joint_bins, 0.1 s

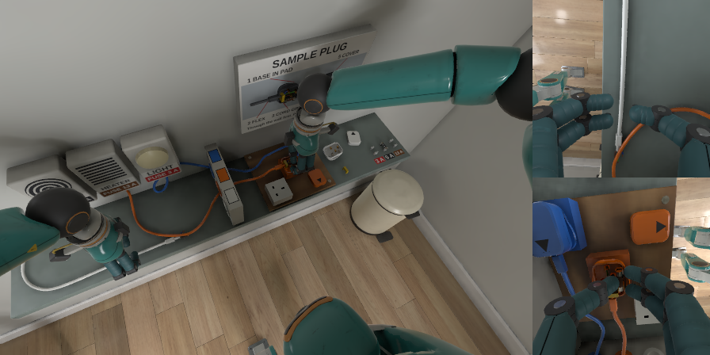R joints 107 46 -108 86 111 -62 -127, 509 -131 62, 0 2 -100, -100 -1 0, 6, tips 0 -11 144, 12 11 147, -12 12 147. L joints 106 74 -118 107 -79 56 51, 429 304 40, -1 0 -100, 100 8 -1, 15, tips 0 17 130, 12 -16 131, -12 -15 131. Torso joints 482. Base. Camera 212 94 633, 43 -21 -88, -35 -93 5

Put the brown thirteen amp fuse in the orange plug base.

128 128 128 128 128 128 128 21 128 127 128 128 128 128 128 128 128 128 128 128 128 128 128 128 32 128 128 128 128 128 128 128 128 128 128 128 128 128
